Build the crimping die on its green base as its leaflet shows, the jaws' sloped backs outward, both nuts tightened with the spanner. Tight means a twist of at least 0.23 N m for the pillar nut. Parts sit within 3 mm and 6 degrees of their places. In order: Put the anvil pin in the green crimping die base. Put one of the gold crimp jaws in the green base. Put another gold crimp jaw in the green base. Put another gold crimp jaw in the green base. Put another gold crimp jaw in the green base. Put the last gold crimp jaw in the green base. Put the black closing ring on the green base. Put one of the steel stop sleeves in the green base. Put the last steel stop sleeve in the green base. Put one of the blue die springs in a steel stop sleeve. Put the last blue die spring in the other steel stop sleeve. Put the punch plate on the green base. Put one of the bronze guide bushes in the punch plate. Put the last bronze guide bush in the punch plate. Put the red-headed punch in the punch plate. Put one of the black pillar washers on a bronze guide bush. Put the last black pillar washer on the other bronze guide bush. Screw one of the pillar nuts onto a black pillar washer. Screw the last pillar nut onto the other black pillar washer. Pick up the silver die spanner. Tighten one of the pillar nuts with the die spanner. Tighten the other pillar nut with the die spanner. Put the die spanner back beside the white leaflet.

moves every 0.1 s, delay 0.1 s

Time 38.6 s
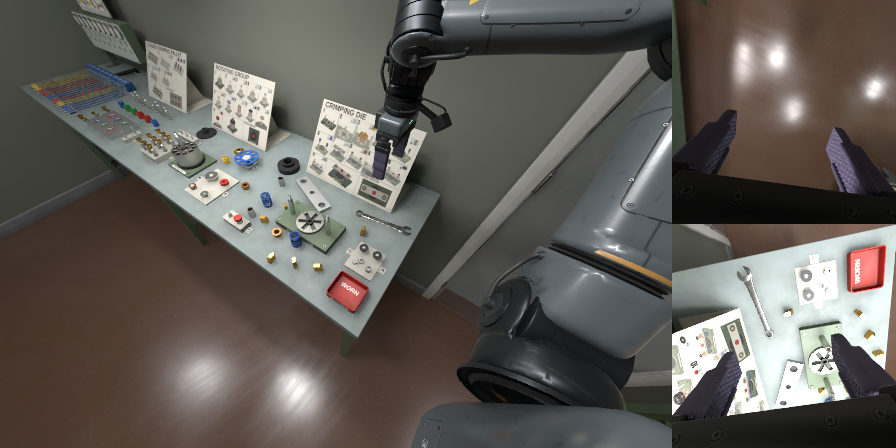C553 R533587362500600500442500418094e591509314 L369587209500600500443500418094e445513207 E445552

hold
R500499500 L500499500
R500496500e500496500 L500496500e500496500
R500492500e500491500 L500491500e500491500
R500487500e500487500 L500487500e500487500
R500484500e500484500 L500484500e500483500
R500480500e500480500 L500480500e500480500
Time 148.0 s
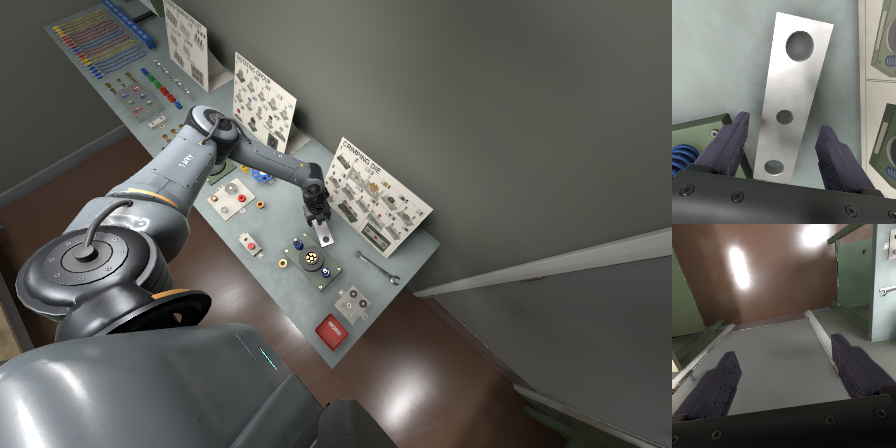C569 R620587180500600500430500572094e562509131 L480725339500600500594500535070e430600339 E545569

L500507500
L500515500
L501519499
L500519500
L500516501
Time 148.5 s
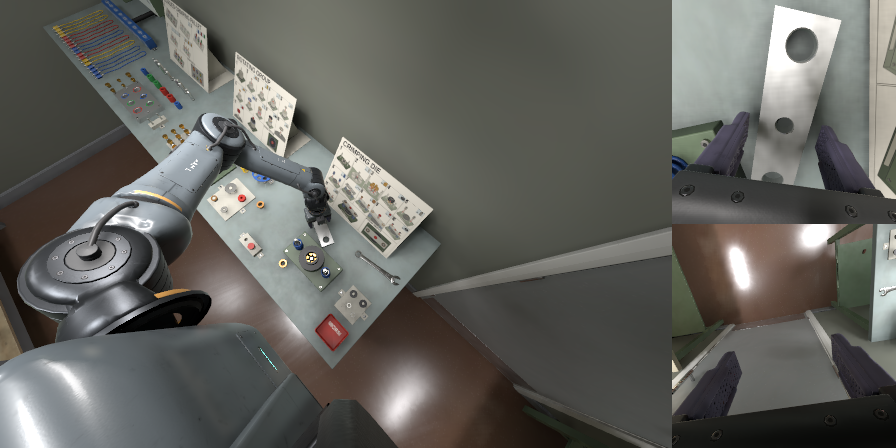C569 R620587180500600500430500572094e562509131 L481731339500600500594500535070e432603337 E545569

L500513500
L501507500
L500503500
hold
hold
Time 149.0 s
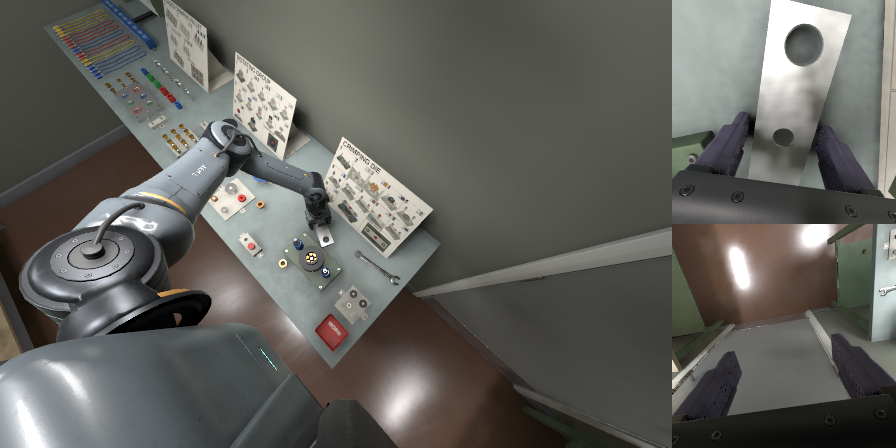C569 R620587180500600500430500572094e562509131 L480736339500600500594500535070e435607336 E545569

L500500500500500499460
L500500500500500500460
L500500500500500500460
hold
L499500500500500500460
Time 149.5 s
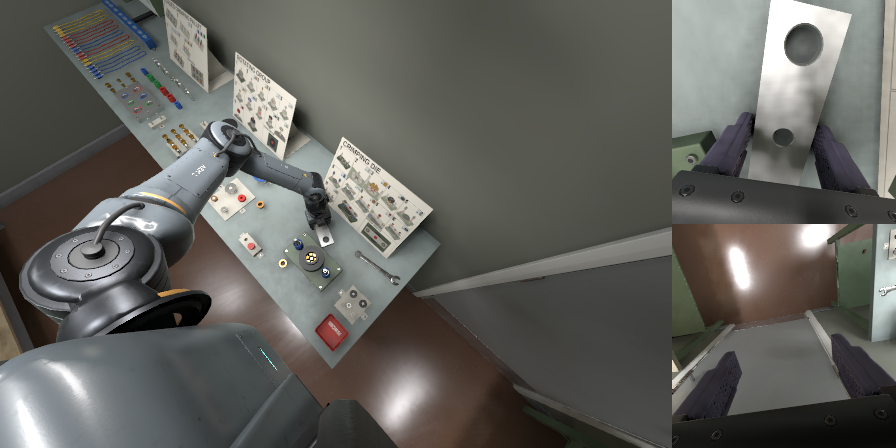C569 R620587180500600500430500572094e562509131 L481736339500600500594500535057e434607336 E545569

L500500500500500500490
L500498500500500500490
L500491500500500500490
L500480501
L500466501e487478509
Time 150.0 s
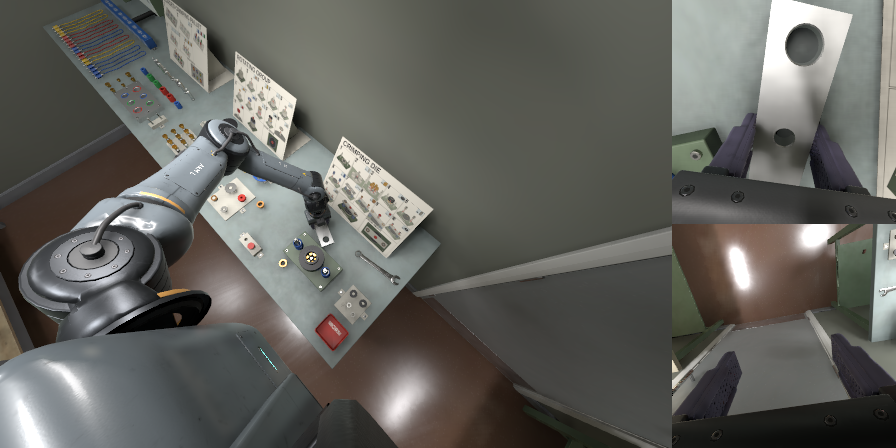C569 R620587180500600500430500572094e562509131 L480734339500600500594500535055e434606336 E545569

L500456497500499500500e484472510
L498456485499496500500e480477507
L496462472499492500500e480483504
L493469461500489500500e484490501
L494473457500488500500e488493500
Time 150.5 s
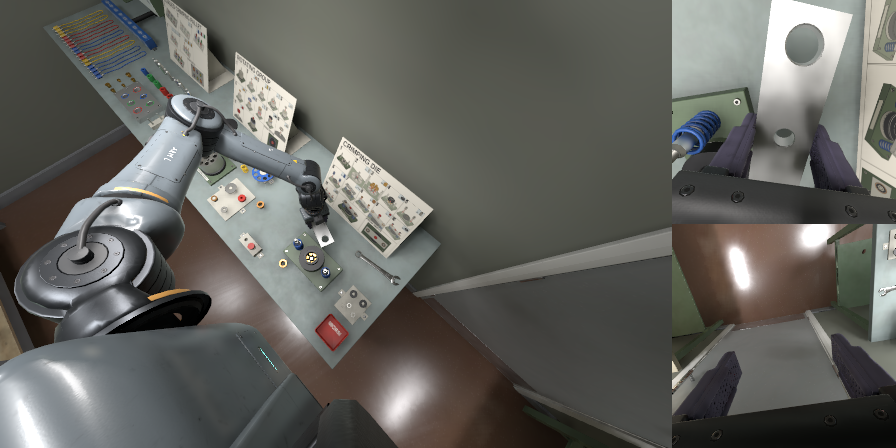C569 R620587180500600500430500572094e562509131 L479712331500600500590500543055e424595340 E545569

L494477455499487500500
L493479455499487500500
L492482454500487500500
L493486456500488500500
L496496468499491500500
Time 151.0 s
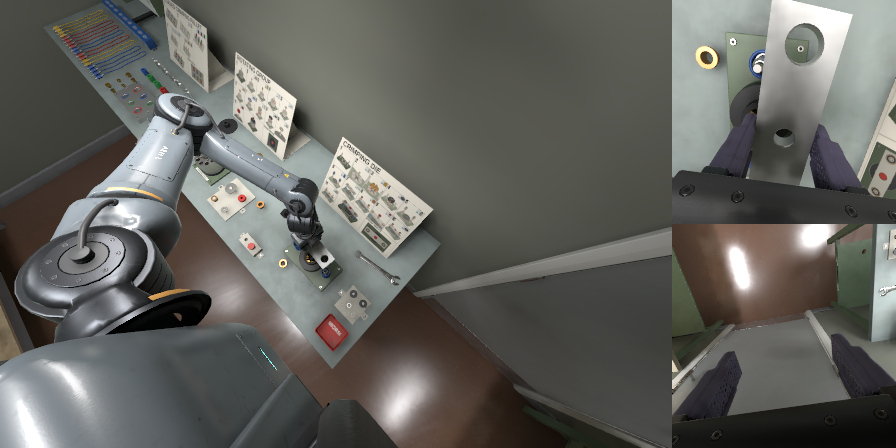C569 R620587180500600500430500572094e562509131 L474701306501600501576499564055e419594340 E545569

L498505482499495500500
L498505492
L499501498500499500500
hold
hold
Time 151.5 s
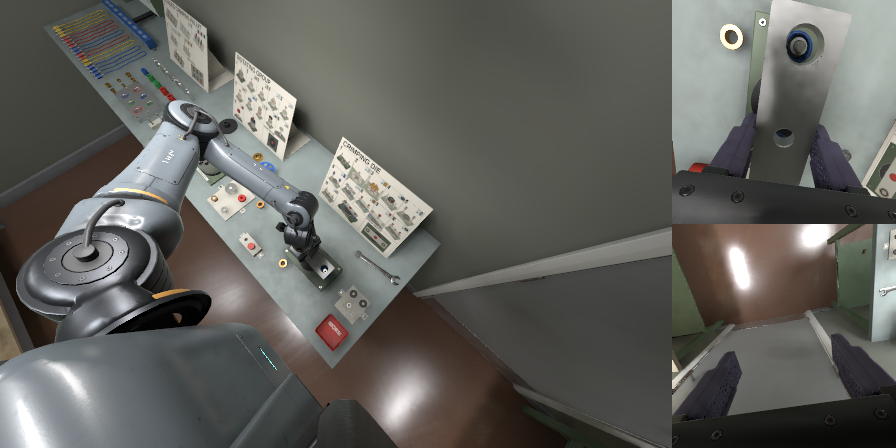C569 R620587180500600500430500572094e562509131 L473702298500600500572500570055e421597339 E545569

L501504500
L501510500
L500515500e505506498
L500517500e506505499
L500518500500501500500
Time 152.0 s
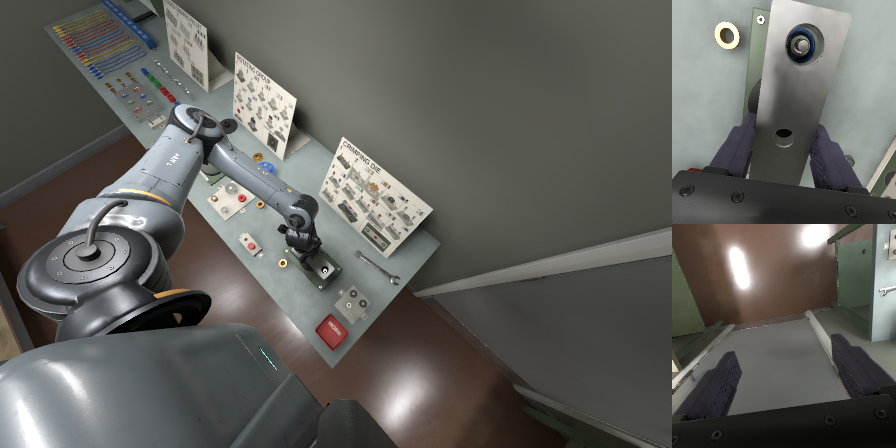C569 R620587180500600500430500572094e562509131 L474708298500600500572500570055e422599338 E545569

L500517501
L499514500
L500510500
L500505500
hold
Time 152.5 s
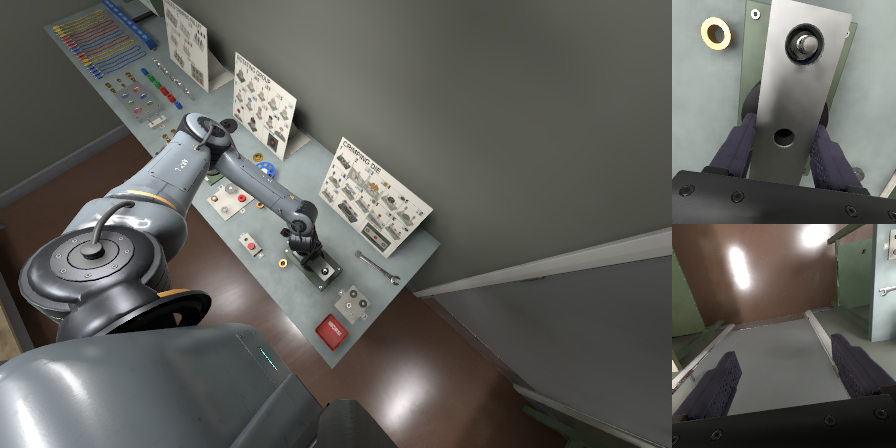C569 R620587180500600500430500572094e562509131 L474716298500600500572500569055e424603337 E545569

hold
hold
L500501500500500500510
L500501500500500500508
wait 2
L499499500
L499492500
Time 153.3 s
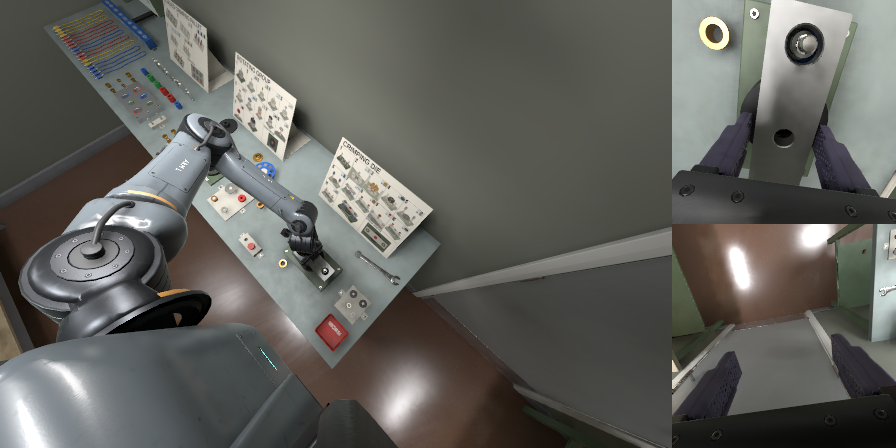C569 R620587180500600500430500572094e562509131 L474716298500600500572500569063e425603337 E545569

L499484500500502500497
L491482500500512500500
L481485498500523500495
L475491497500530500500
L473498497500534500495
